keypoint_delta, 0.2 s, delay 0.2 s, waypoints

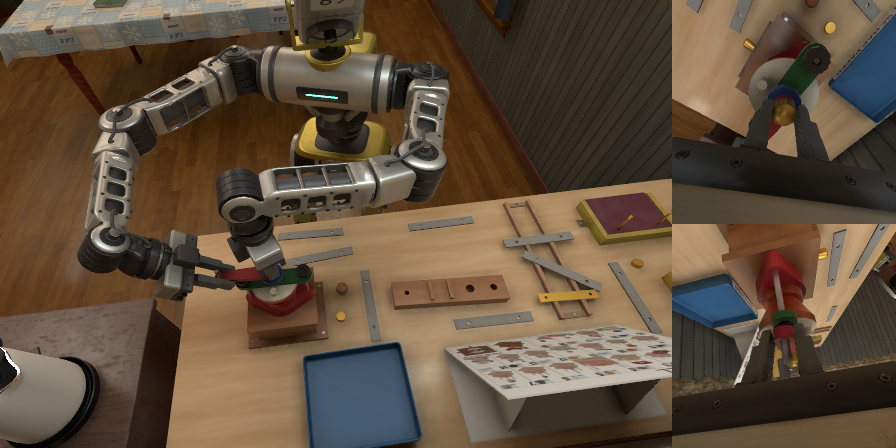R -235 612 311, 70 71 10, -15 0 99, 23. L -152 593 322, 0 100 0, 50 0 -87, 26. Base. Camera 827, -4 82 57, 100 4 0

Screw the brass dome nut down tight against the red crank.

R500500499503499483498499515 L500500501504499490495500508 B500500500
